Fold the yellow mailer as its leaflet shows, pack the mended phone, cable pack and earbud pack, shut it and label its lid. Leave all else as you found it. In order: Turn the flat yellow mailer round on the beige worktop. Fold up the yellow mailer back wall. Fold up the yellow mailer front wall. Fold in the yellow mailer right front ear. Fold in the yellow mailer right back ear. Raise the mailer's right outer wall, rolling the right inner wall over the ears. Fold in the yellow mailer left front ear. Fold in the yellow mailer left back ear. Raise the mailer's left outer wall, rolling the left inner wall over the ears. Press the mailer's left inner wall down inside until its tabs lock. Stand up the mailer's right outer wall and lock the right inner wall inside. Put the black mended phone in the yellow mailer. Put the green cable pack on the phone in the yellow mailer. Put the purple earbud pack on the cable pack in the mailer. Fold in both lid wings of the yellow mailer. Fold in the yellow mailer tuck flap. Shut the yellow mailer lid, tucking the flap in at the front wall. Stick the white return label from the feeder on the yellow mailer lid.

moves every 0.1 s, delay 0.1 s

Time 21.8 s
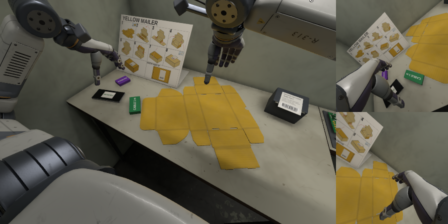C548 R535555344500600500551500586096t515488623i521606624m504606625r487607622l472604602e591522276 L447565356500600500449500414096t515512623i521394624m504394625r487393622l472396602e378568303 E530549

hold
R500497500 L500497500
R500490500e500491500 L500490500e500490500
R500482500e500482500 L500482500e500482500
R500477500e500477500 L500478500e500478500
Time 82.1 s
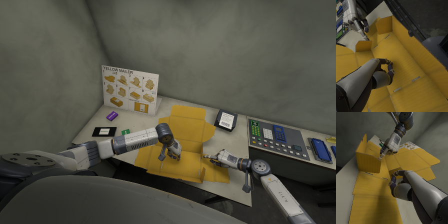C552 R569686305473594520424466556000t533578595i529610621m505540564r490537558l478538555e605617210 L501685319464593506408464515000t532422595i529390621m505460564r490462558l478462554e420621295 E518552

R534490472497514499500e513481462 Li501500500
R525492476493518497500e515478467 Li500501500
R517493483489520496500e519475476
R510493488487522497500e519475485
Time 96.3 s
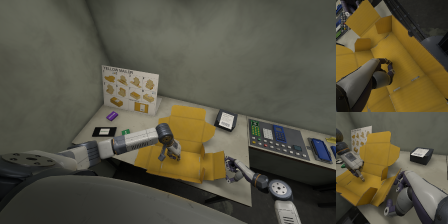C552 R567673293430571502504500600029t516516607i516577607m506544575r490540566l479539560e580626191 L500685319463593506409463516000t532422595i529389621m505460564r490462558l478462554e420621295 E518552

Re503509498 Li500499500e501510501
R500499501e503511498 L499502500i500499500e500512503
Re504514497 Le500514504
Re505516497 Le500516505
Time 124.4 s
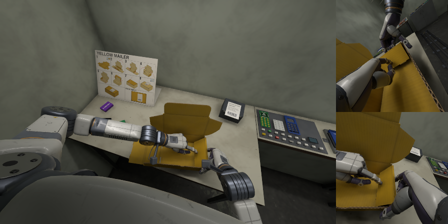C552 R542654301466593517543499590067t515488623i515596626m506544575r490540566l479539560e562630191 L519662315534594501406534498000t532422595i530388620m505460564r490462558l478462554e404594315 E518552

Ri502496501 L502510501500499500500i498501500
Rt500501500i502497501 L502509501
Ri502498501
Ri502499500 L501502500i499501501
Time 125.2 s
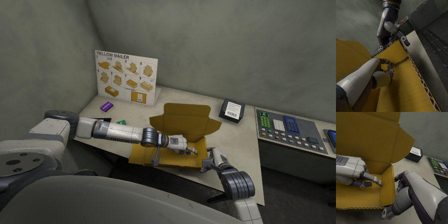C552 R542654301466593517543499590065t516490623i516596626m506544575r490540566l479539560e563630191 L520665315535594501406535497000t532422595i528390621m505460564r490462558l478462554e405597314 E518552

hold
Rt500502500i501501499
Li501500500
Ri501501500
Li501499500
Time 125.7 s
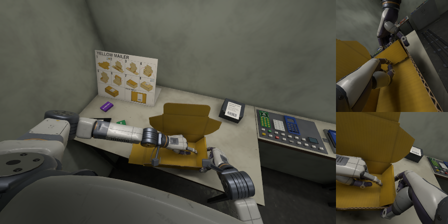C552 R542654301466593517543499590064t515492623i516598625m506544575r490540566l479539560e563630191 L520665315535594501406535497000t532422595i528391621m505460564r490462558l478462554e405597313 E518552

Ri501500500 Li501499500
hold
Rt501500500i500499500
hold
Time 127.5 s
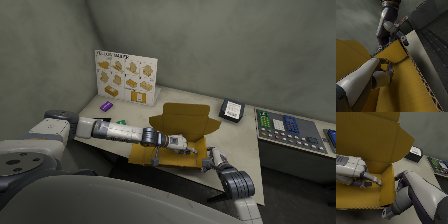C552 R542654301466593517543499590064t516492623i515597626m506544575r490540566l479539560e563630191 L520665315535594501406535497000t532422595i529390621m505460564r490462558l478462554e405597313 E518552

hold
Li500498499
hold
hold
Ri500499500
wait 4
Ri501498501 Li499498499
hold
hold
Rt501500500i501498500 Li500499500
Ri501499500 L502502500500499500500
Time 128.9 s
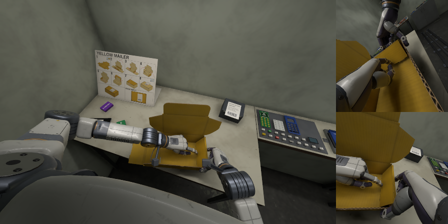C552 R542654301466593517543499590064t516492623i515597626m506544575r490540566l479539560e563630191 L520665315535594501406535497000t532422595i529390621m505460564r490462558l478462554e405597314 E518552

L504504499
L505505499500498501500
R500500499t502500500i501499500 L505505499500498501500
R500500495500498500500 L504504499
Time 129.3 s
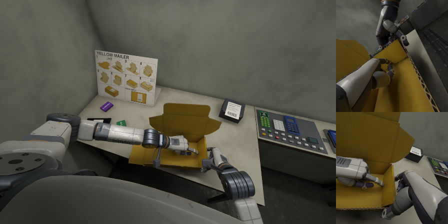C552 R542654301466593517543499590064t517492623i516598626m506544575r490540566l479539560e563630191 L522667314534594502406534495000t532422595i529389621m505460564r490462558l478462554e406600311 E518552

R502500491500496500500t501499500
R504501492499492501500t498497501
R507502496499487501500i501496501 Li499499500
R510503500499484502500t498498500i501495501
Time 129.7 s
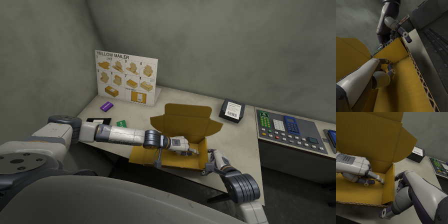C552 R543654298465593513536500593068t516489623i516600625m506544575r490540566l479539560e567629189 L522667314534594502406534495000t532422595i529390621m505460564r490462558l478462554e407601311 E518552

R511505503499483503500i500495502
R510506507500484504500i500496501
R509508510500486504500i500496501
R506508514501491504500i500498500 L500500500
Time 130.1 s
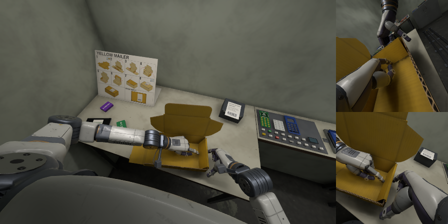C552 R547657300458591503511502599065t515488623i516593627m506544575r490540566l479539560e587624195 L522667314534594502406534495000t532422595i528390622m505460564r490462558l478462554e406601311 E518552

R504508517501496504500i500501500
R502507519501499504500 Li501499499
R500507518501501503500i501503499
R498505514i501503499
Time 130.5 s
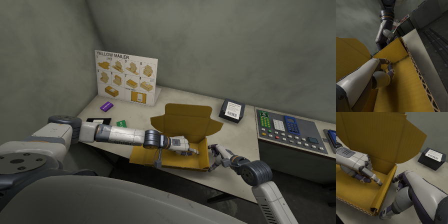C552 R549659306454589503508501600065t515488623i515594627m506544575r490540566l479539560e590624200 L522667314534594502406534495000t532422595i528390621m505460564r490462558l478462554e406601311 E518552

R497504509i501504499
R497502504 Li501499500
hold
Ri500501500
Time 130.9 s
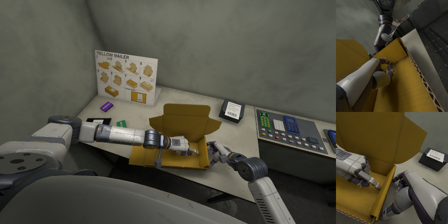C552 R548660310453588503509501600068t514488623i516596626m506544575r490540566l479539560e588626204 L522667314534594502406534495000t532422595i528390621m505460564r490462558l478462554e406601311 E518552

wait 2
Li501499499
hold
Rt502500500 Li502499499
hold
Li501499500
Rt502501500
hold
Rt502502500
Rt502503500
Rt502503501 Li500498500
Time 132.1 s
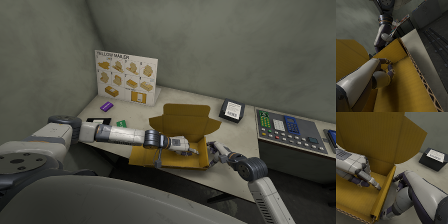C552 R548660310453588503508501600066t515489622i515597626m506544575r490540566l479539560e588626204 L522667314534594502406534495000t532422595i529391621m505460564r490462558l478462554e406601311 E518552

Rt502503501
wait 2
Rt502502500 Li500499499
hold
Rt502501500 Li500498499
Ri500506499 Li500497499
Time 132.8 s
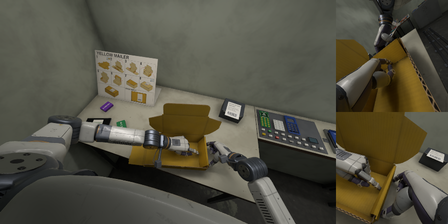C552 R548660310453588503508501600064t516492623i516597626m506544575r490540566l479539560e588626204 L522667314534594502406534495000t532422595i529391622m505460564r490462558l478462554e406601311 E518552

Rt502501501i500508498
Ri500507498 Li501497498
Rt502500500
Ri500503499
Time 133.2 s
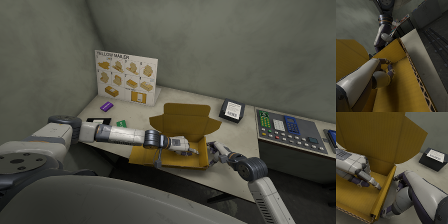C552 R548660310453588503508501600067t516491623i515603625m506544575r490540566l479539560e588626204 L522667314534594502406534495000t532422595i529390621m505460564r490462558l478462554e406601311 E518552

Ri500504499
Li500499500
Rt501501500
Ri499500500
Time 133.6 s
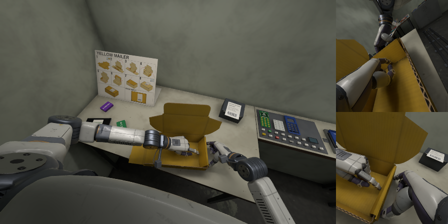C552 R548660310453588503508500600068t516492623i515606623m506544575r490540566l479539560e588626204 L522667314534594502406534495000t532422595i528390621m505460564r490462558l478462554e406601311 E518552

Ri500499500
Ri500499500
hold
Li501498500
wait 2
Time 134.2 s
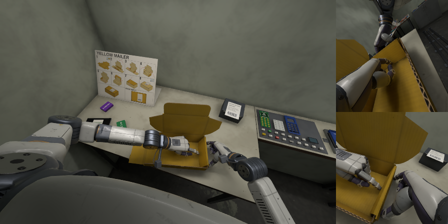C552 R548660310453588503508501600068t516492623i515605623m506544575r490540566l479539560e588626204 L522667314534594502406534495000t532422595i529390622m505460564r490462558l478462554e406601311 E518552

hold
Li501499499
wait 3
Li500498499
Rt501500500
L502501499
R499501501500499500500 L505502497500499500500
R498501501 L507502496i501499499
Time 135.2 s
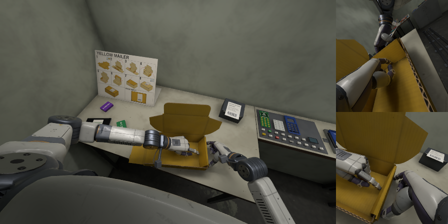C552 R548660310453588503508501600068t516492623i515605623m506544575r490540566l479539560e589626204 L522667314534594502406534495000t532422595i529390621m505460564r490462558l478462554e407602310 E518552

R498501501500499500500 L508501496500499500500
R498501500 L507500498
R498501500500501501500i501501500 L506499499500501500500i501499500
R498501499500503501500 L505499500500503500500i501499500
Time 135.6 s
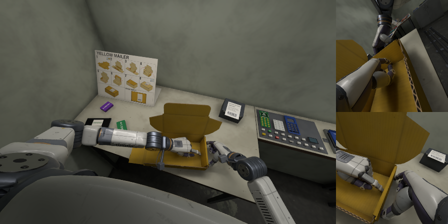C552 R547661310453588503507500600068t515491623i514605623m506544575r490540566l479539560e589626204 L525668313534594502406534493000t532422595i528392621m505460564r490462558l478462554e408604309 E518552

R498501498500505500500i502501500 L504499501500506500500
R498501497500507500500 L503500502500507500500i502496499
R499501497500508500500t504500500 L502500503500508500500
R499501497500508500500i501500500 L503500502500508500500i502494498
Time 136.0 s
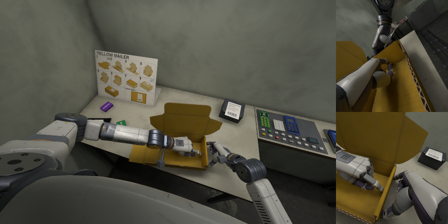C552 R547661309453588506514500599068t513491623i515606624m506544575r490540566l479539560e584627201 L526667313535594500406535500000t532422595i528394622m505460564r490462558l478462554e412597317 E518552

R499501497500508500500i501498500 L503500503500508500500i502493498
R498501497500508500500t505501500 L503500503500508500500i502492497
R499501497500508500500i500497501 L503499504500507501500i502491497
R499501498500507500500i500496502 L503499503500506501500
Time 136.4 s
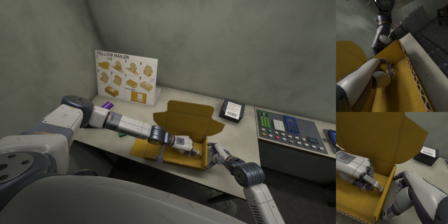C552 R547661308455588511525501597068t514491622i516605623m506544575r490540566l479539560e579628198 L527668314535594496407535511000t532422595i529393623m505460564r490462558l478462554e420586328 E518552

R498501498501506500500i500494502 L503499502500506500500i502491496
R498501499501504500500i501492502 L504498502
R497501499i501493502 L505498500500502500500i501492496
Ri501494502 L505499499i501490496
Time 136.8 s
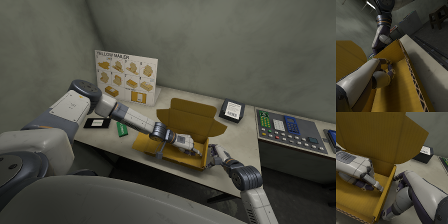C552 R547661308456588515531500595067t515491622i515601625m506544575r490540566l479539560e575629196 L527668315534594494408534517000t532422595i530393622m505460564r490462558l478462554e426580332 E518552

R497501500 L504500499i501489496
L503502500i501489495
Ri502495501 L503504500i500488495
L503506500i500488495
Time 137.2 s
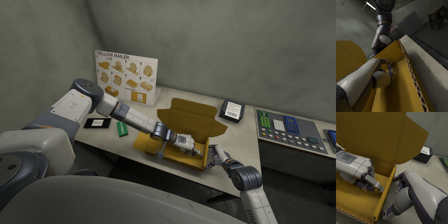C552 R548661308456589515531499595066t514491622i514599625m506544575r490540566l479539560e575629196 L528668315534594494408535517000t532422595i529393622m505460564r490462558l478462554e427580333 E518552

Ri503496501 L502507500
R497502500 L502507500i500488495
L502507500
Ri504495502
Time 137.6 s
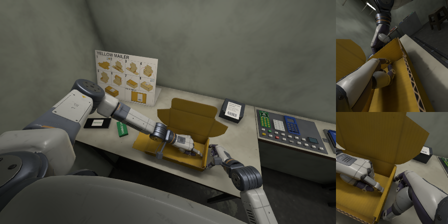C552 R548661308456589515531500595066t514491622i514599625m506544575r490540566l479539560e575629196 L528670315535594493408535517000t532422595i529390621m505460564r490462558l478462554e428581333 E518552

L503503499
R500496499499500499500
R504488498498500497500i504495501 Li501492496
R505479498498500494500i504496501 L503502500
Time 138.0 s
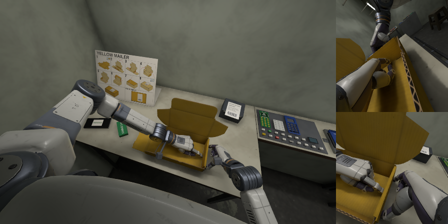C552 R548660307457589514532500595065t514491622i515598626m506544575r490540566l479539560e575629196 L528671315535594493408535517000t532422595i529387620m505460564r490462558l478462554e428582332 E518552

R504473499497500492500i503499500 Li500495498
R500469500496500488500 Li500495498
R496466502495500485500i500502499
R489472504494500482500 Li500499499
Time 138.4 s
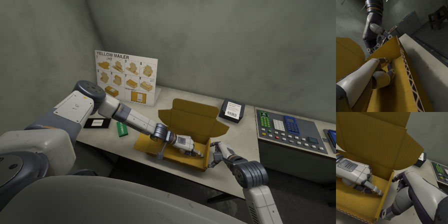C552 R550649307470595510532500595063t517492622i518596626m506544575r490540566l479539560e575631204 L528671315534594494408535517000t532421594i529384619m505460564r490462558l478462554e428582332 E518552

R483480506493500480500 Li501500500
R485490505494500484500t499498501i499504500
R493495503497500492500t497496501i498507499 Lt501501501i500503502
R499499500i498507498 Li500503501
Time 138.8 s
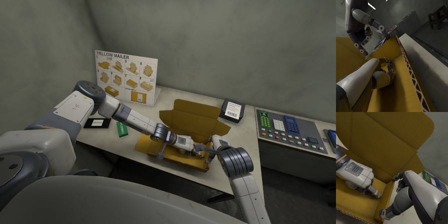C552 R546643308491600503532500595065t518491623i517598626m506544575r490540566l479539560e570634215 L528671315534594494408535517000t532421594i529383618m505460564r490462558l478462554e428582332 E518552

Li500505502
Lt500501501i499506502
Lt500501501i500504502
Ri500504499 Li499505502
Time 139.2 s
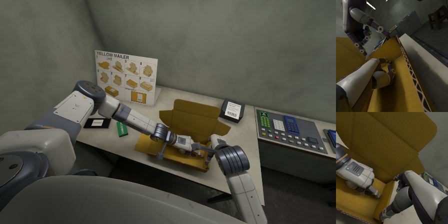C552 R545642308493600502532501595070t515488623i515601625m506544575r490540566l479539560e570634217 L528671315534594494408535517000t533422595i529385619m505460564r490462558l478462554e428582332 E518552

Li499505502
Li499507502
Lt499501500i499507503
Lt499500500
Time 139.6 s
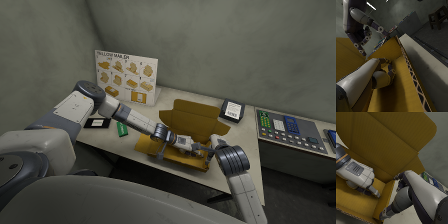C552 R545642308493600502532501595072t515488623i515605624m506544575r490540566l479539560e570634217 L528671315535594493408535517000t532423595i529388620m505460564r490462558l478462554e428582332 E518552

hold
R502503500500499499500 Li500507503
R505507499500497498500 Li500508503
R506511499500497498500
R504510499 L500502500
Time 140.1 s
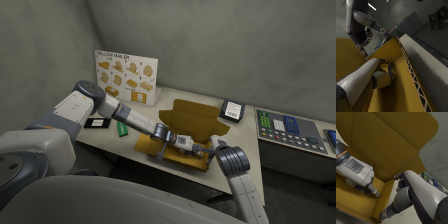C552 R547645308495600502529500596072t515488623i515605624m506544575r490540566l479539560e572633215 L529670315535594493408535517000t532423595i529389621m505460564r490462558l478462554e428582332 E518552

R502508500 L502502499i499508502
R500507500 L503501498500499501500
R500508500t499501500 L505500498500498501500
R501510500 L505500498i500506502
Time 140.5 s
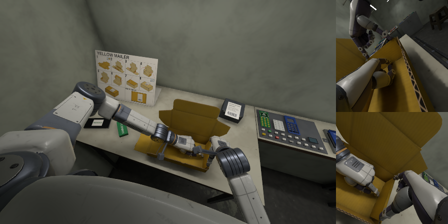C552 R547646308495600502529499596074t516486622i515606624m506544575r490540566l479539560e573633214 L530670314535593494408536516000t532423595i528393622m505460564r490462558l478462554e427584331 E518552

R501511500 L505500499500499502500i500505502
R501513499t499503501 L505500499500499502500
R501516499 L505501499i501501500
R501518499t500504501 L505502499i501500500
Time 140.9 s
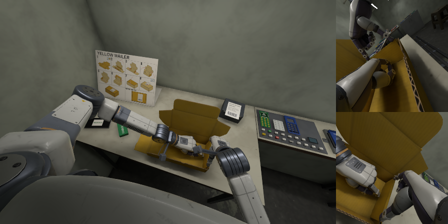C552 R548646309495600502529499596075t515485622i515606624m506544575r490540566l479539560e573633215 L531669314535594494407535514000t532423595i527399624m505460564r490462558l478462554e427586331 E518552

R502520498t500505502 Li501499500
R502520498t501506502 L504502500i502497499
R502519498t501507502 L502502501i502493498
R502517498t501507502 L499501502i503492498
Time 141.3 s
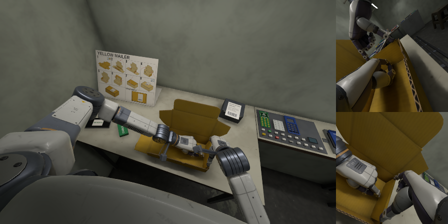C552 R548646309494600502529499596075t514485622i515606623m506544575r490540566l479539560e573633215 L532669314535594494407535514000t532423595i527400624m505460564r490462558l478462554e427586331 E518552

R502515498t501508502 L497500502
R502511498t501508502 L498499502i503492498
R502509499t501508502i500498500 L499499502i502491497
Ri500498501 Li502491497
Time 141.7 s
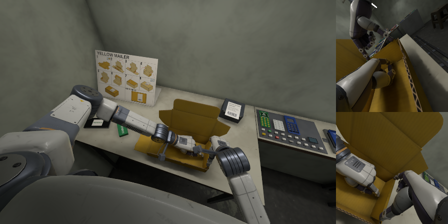C552 R547646308494600501529500596074t515487622i515607623m506544575r490540566l479539560e573633215 L530669314534594494407534514000t532423595i529394623m505460564r490462558l478462554e426585331 E518552

R501510500t500506501i500497501 Li501491497
R501513500t500505501 Li500491496
R501516500
R502519500i500496501 Li500491496
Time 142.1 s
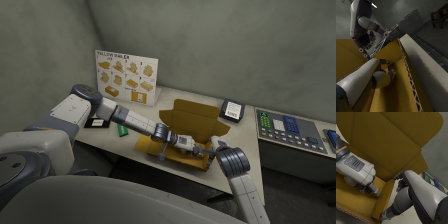C552 R548646308494600501529500596074t515487622i515607623m506544575r490540566l479539560e573633215 L529669315533594494407534514000t532423595i530391622m505460564r490462558l478462554e426584331 E518552

R501521499 Li500492497
L503500501
Ri501495501
R502521499i501493502
Ri502492503
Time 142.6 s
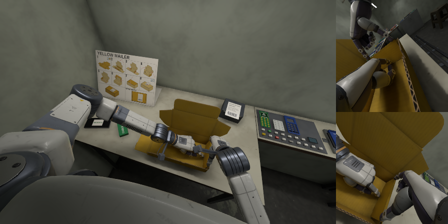C552 R548646309494600502529500596075t514486622i514607622m506544575r490540566l479539560e573633215 L529669315533594495407534514000t532423595i529390622m505460564r490462558l478462554e426584331 E518552

Rt502506501i502490503 Li501493496
Ri502488504
Ri502486504
Ri502485504
hold
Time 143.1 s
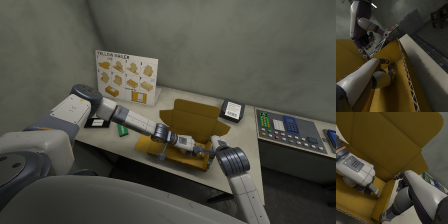C552 R548646309494600502529499596075t515485621i515606623m506544575r490540566l479539560e573633215 L529669315533594495407534514000t532423595i529390621m505460564r490462558l478462554e426584331 E518552

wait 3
R501516498
R501510498
R500505498 Li500494498
R500499499t501507502
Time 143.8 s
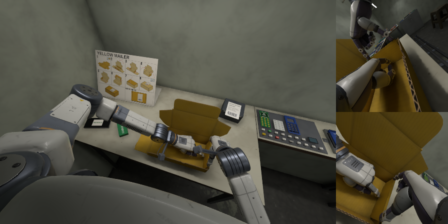C552 R548645308495600502529499596072t515487622i516604624m506544575r490540566l479539560e572633214 L529668314533594494407534514000t532423595i530389621m505460564r490462558l478462554e425584331 E518552

R500494499
R500491499t500501501e503499507
R500492499t499497500i499505499
Ri499512498 Li500503501
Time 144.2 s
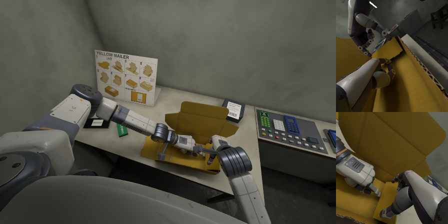C552 R547643307495600502529500596062t516491623i517592627m506544575r490540566l479539560e572633215 L530668314534594494407534514000t532423595i529384619m505460564r490462558l478462554e425584330 E518552

Ri499513497 Li500505502
R500501501t500499500 Li500505502
Li500504501
Li500502501
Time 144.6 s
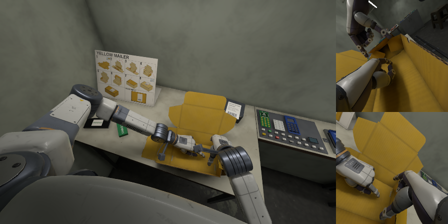C552 R547642307495600502529500596072t515488623i516606624m506544575r490540566l479539560e573633216 L530668314534594494407534514000t532423595i529389621m505460564r490462558l478462554e425584330 E518552

hold
R501495499 L496494499
R504486498 L490483496
R508479497499497500500 L486475495
R511479494498491499500 L486474496
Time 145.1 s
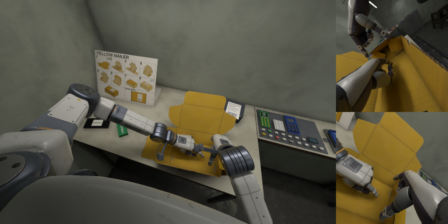C552 R548639307495600502529500596072t515488623i516606624m506544575r490540566l479539560e574633218 L527664313534594494407534514000t532423595i529390622m505460564r490462558l478462554e419582329 E518552

R516483491497485499500 L487476499
R519487489495479498500 L490478501500501500500
R520489489494474498500 L491479502500502500500
R520489490494473498500 L491479503500503500500
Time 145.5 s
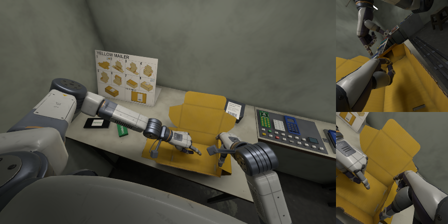C552 R555632303498600495505505600072t515488623i516606624m506544575r490540566l479539560e586629220 L522654313534594494407534515000t532423595i529390622m505460564r490462558l478462554e414573331 E518552

R517490492494473498500 L487481502
R512491495494474497500 L482483499
R506493500494475497500 L473486495500501501500
R500494504494476497500 L464488492
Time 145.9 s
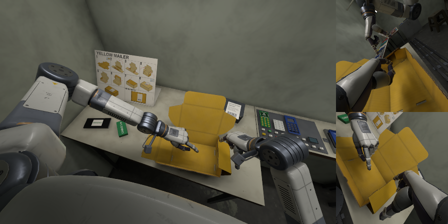C552 R561628300504599488472512595072t515488623i516606624m506544575r490540566l479539560e596624222 L517647313534594494408534517000t532423595i529390622m505460564r490462558l478462554e412564332 E518552

R494496508493476496500e521481532 L456491489500500501500
R488497511493477496500e524475537 L450494486500499502500
R488498511494481496500e520476535 L454496486500499502500
R490499508496486497500e511484526 L468499489
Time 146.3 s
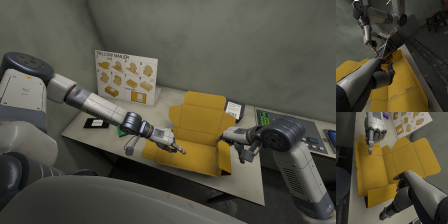C552 R560626302515597482443523579072t515488623i516606624m506544575r490540566l479539560e605616235 L500643309532595495407533517000t532423595i529390622m505460564r490462558l478462554e399554326 E518552

R492500506497490498500e506489519 L479501491499499501500
R493501506497491498500e504490516 L483502492
R493501506498492499500e503491515 L482502493e478505480
R491501507498490498500e502490518 L479503490500500501500e475508476
